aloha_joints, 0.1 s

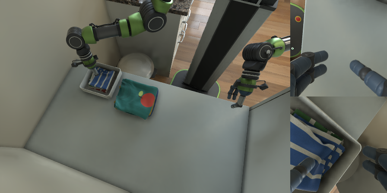R joints 49 19 74 20 -96 80, 404 -614 94, -20 -29 -94, -58 -73 35, 71, tips 0 -45 146, 12 43 147, -12 43 147. L joints -49 -35 126 -53 -68 -107, 312 132 133, 27 7 -96, 93 23 28, 33, tips 0 26 145, 12 -24 146, -12 -25 147. Torso joints 767. Base. Camera 701 -104 831, -32 -20 -93, -43 90 -5
[-0.851, -0.608, 2.196, -0.919, -1.191, -1.872, 0.26, 0.000, 0.026, 0.145, 0.012, -0.024, 0.146, -0.012, -0.025, 0.147, 0.862, 0.330, 1.299, 0.341, -1.671, 1.396, 0.56, 0.000, -0.045, 0.146, 0.012, 0.043, 0.147, -0.012, 0.043, 0.147, 0.767, 0.000, 0.000, 0.000]

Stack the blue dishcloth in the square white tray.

[-0.850, -0.607, 2.195, -0.918, -1.191, -1.873, 0.26, 0.000, 0.025, 0.145, 0.012, -0.024, 0.146, -0.012, -0.024, 0.147, 0.897, 0.320, 1.397, 0.454, -1.742, 1.391, 0.63, 0.000, -0.049, 0.146, 0.012, 0.048, 0.147, -0.012, 0.048, 0.147, 0.767, 0.000, 0.000, 0.000]
